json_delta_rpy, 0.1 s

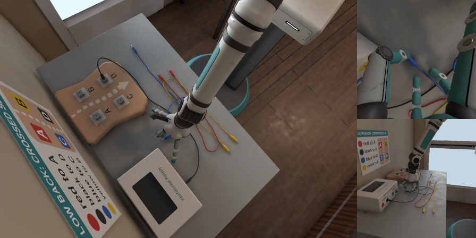R 665 38 28, 17 -10 -98, -87 46 -20, 53, tips 0 -34 147, 113 -36 129, 20 28 147, -21 28 147, -113 -36 129. Base. Camera 828 105 804, -29 -10 -95, -64 76 11

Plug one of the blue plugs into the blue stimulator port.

{"arm": {"position": {"x": 0.8, "y": -0.4, "z": -1.0}, "rotation": {"roll": 1.7, "pitch": 3.2, "yaw": -0.2}, "grip": 0.33}}
